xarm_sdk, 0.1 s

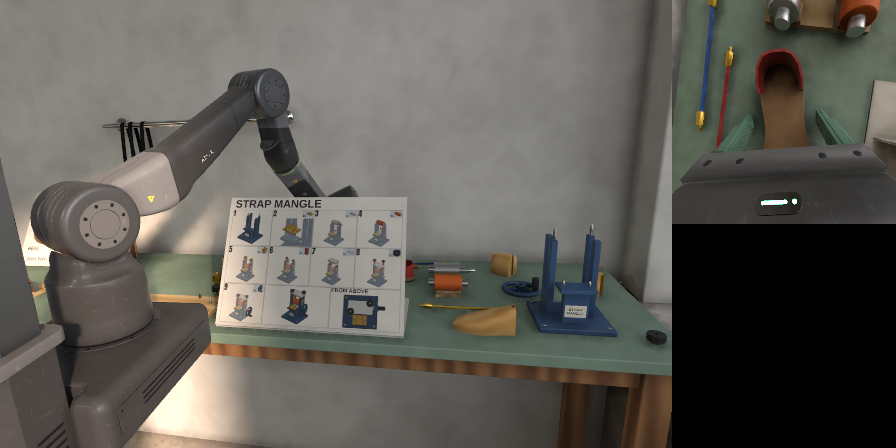R 608 -419 18, 7 -41 -91, -99 -17 0, 90. Base. Camera -524 -497 458, 95 17 -25, 16 -99 -5
arm.set_servo_cartesian([608.4, -419.3, 18.4, -179.9, -24.3, -80.5])
arm.set_gripper_position(695)
base.move(0.0, 0.0, 0.0)

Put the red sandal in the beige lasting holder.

arm.set_servo_cartesian([608.2, -419.3, 18.5, -179.9, -24.3, -80.4])
arm.set_gripper_position(386)
base.move(0.1, 0.0, 0.0)
